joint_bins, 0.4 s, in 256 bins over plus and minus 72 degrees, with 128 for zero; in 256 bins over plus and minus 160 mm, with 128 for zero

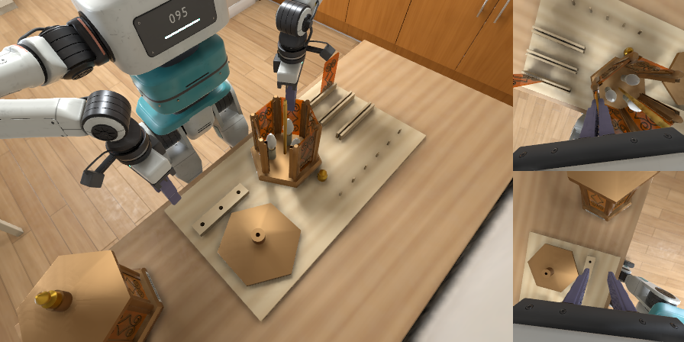R joints 132 58 -127 123 -72 79 136, 372 -260 213, 0 0 -100, -98 -18 0, 44. L joints 112 44 -111 126 99 -76 -70, 354 163 166, 0 0 -100, 54 -84 0, 3. Torso joints 367. Base. Camera 763 -265 781, -43 29 -85, 66 75 -8

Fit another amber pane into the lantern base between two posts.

128 128 128 128 128 128 128 87 127 128 128 128 127 128 128 52 128 128 128 128
